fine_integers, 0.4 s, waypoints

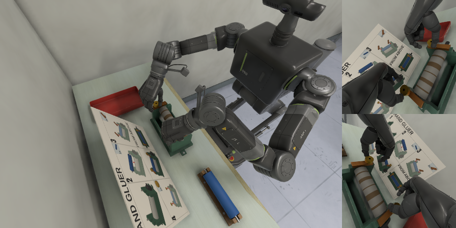R 590 -72 145, -1 0 -100, 88 48 0, 17, tips 27 23 125, 16 66 125, 6 43 74, -10 40 66, -21 39 60. L 593 89 145, 0 0 -100, -88 47 0, 19, tips 6 -21 124, 16 -66 125, 6 -44 75, -10 -40 66, -21 -39 60. Base. Camera 741 318 681, -30 -49 -82, -87 49 2
59040,-7197,14548,-15963,-26980,28,1694,2677,2282,12451,1560,6603,12499,625,4349,7422,-985,4017,6582,-2137,3930,5963,59312,8934,14512,16108,-26954,-4,1875,578,-2103,12391,1569,-6601,12481,637,-4355,7460,-967,-4007,6636,-2081,-3902,5962,0,0,0

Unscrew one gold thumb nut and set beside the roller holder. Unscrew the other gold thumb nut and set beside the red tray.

56806,-10869,14407,-16037,-26977,-62,1656,1291,2504,12433,1507,6864,12534,613,4375,7339,-974,4038,6586,-2112,3932,5969,55519,8829,14486,16044,-26934,62,1495,1871,-2610,12378,1541,-6857,12520,622,-4370,7396,-1037,-3984,6667,-2136,-3903,5946,32,-59,-40
